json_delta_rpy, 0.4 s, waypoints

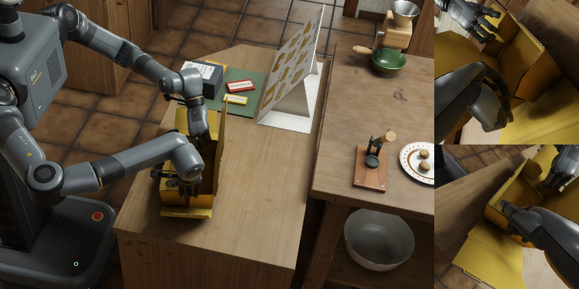R 602 -203 875, 8 -32 -94, -17 93 -33, 0, tips 67 95 80, 27 82 105, 6 85 110, -16 78 105. L 591 70 842, 28 3 -96, -28 96 -5, 0, tips 16 -35 107, 24 -53 109, 6 -45 63, -14 -43 57. Base. Camera 861 -1196 2179, -12 69 -72, 98 21 4

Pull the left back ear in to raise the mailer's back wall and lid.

{"right": {"position": {"x": 0.0, "y": -2.4, "z": -10.8}, "rotation": {"roll": -1.6, "pitch": 0.6, "yaw": 0.0}, "thumb": {"thumb_x": -0.5, "thumb_y": 0.5, "thumb_z": -0.6}, "index": {"index_x": -0.1, "index_y": 2.2, "index_z": 0.7}, "middle": {"middle_x": 0.0, "middle_y": 0.4, "middle_z": 0.2}, "ring": {"ring_x": 0.0, "ring_y": 5.0, "ring_z": 2.0}}, "left": {"position": {"x": 2.0, "y": -0.4, "z": -2.8}, "rotation": {"roll": 0.1, "pitch": 0.2, "yaw": 0.0}, "grip": 0.15, "thumb": {"thumb_x": 0.8, "thumb_y": 9.3, "thumb_z": 0.0}, "index": {"index_x": 1.0, "index_y": -13.0, "index_z": 0.0}, "middle": {"middle_x": 0.0, "middle_y": 1.0, "middle_z": 9.2}, "ring": {"ring_x": 0.1, "ring_y": 2.9, "ring_z": 8.7}}}
